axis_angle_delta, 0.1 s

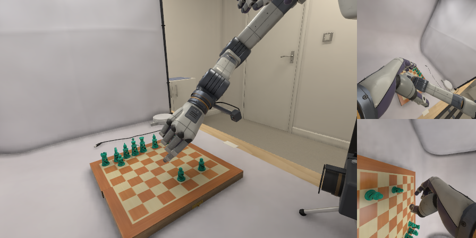R 625 -234 93, 49 -40 -78, 66 75 3, 17, tips 15 25 124, 15 70 125, 6 43 74, -10 41 66, -21 39 59. L 436 -118 429, -15 -81 -57, -98 18 0, 96, tips 15 12 123, 21 -106 124, 4 -106 125, -13 -107 122, -28 -104 102. Camera 801 152 325, -45 -84 -31, -87 49 -7

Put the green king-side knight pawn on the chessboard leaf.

right position: 3.2 -4.2 0.1; rotation: -0.09 -0.07 -0.99 8.5; gripper: 1.6; thumb: 0.0 0.0 0.0; index: 0.0 0.0 0.0; middle: 0.0 0.0 0.0; ring: 0.0 0.0 0.0; little: 0.0 0.0 -0.1
left position: 0.1 0.0 0.0
